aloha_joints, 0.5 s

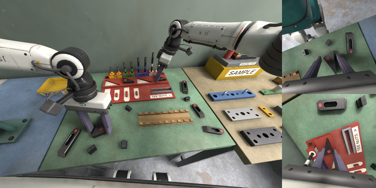R joints 104 14 -110 56 -63 73 -32, 611 -72 36, 7 20 -98, -94 35 0, 35. L joints 119 46 -115 129 -65 78 71, 286 174 27, -21 1 -98, 7 100 0, 65. Torso joints 276. Base. Head 3 48. Camera 149 4 394, 67 3 -74, 5 -100 0
[2.072, 0.798, -2.010, 2.251, -1.133, 1.370, 1.231, 0.50, 1.807, 0.239, -1.925, 0.983, -1.102, 1.281, -0.556, 0.27, 0.276, 0.000, 0.000, 0.000, 0.051, 0.836]

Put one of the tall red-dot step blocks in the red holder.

[2.070, 0.796, -2.011, 2.250, -1.134, 1.369, 1.231, 0.28, 1.809, 0.240, -1.925, 0.986, -1.102, 1.281, -0.554, 0.00, 0.276, 0.000, 0.000, 0.000, 0.049, 0.836]
